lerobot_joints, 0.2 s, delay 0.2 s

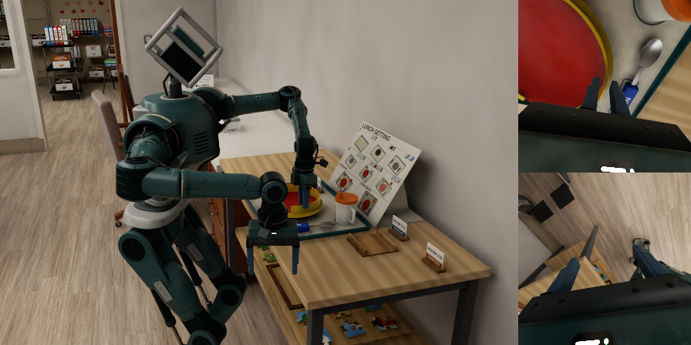R joints 105 73 -110 94 -86 84 -84, 444 -435 947, 0 0 -100, -97 -25 0, 92. L joints 96 32 -112 105 91 -70 106, 428 113 874, 0 0 -100, 56 -83 0, 19. Torso joints 386. Base. Camera 668 -1397 1562, -24 91 -35, 97 25 -1
{"right_j1.pos": 105.4, "right_j2.pos": 72.8, "right_j3.pos": -110.1, "right_j4.pos": 94.1, "right_j5.pos": -85.9, "right_j6.pos": 84.4, "right_j7.pos": -84.0, "right_grip.pos": 83, "left_j1.pos": 96.3, "left_j2.pos": 31.6, "left_j3.pos": -112.3, "left_j4.pos": 104.9, "left_j5.pos": 90.7, "left_j6.pos": -70.5, "left_j7.pos": 106.0, "left_grip.pos": 17, "t1.pos": 385.5, "forward.pos": 0.0, "left.pos": 0.0, "turn_left.pos": 0.0}

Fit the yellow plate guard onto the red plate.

{"right_j1.pos": 105.4, "right_j2.pos": 72.8, "right_j3.pos": -110.1, "right_j4.pos": 94.1, "right_j5.pos": -85.9, "right_j6.pos": 84.4, "right_j7.pos": -84.0, "right_grip.pos": 83, "left_j1.pos": 104.0, "left_j2.pos": 41.9, "left_j3.pos": -112.0, "left_j4.pos": 117.7, "left_j5.pos": 93.7, "left_j6.pos": -74.2, "left_j7.pos": 118.8, "left_grip.pos": 17, "t1.pos": 385.8, "forward.pos": 0.0, "left.pos": 0.1, "turn_left.pos": 0.0}
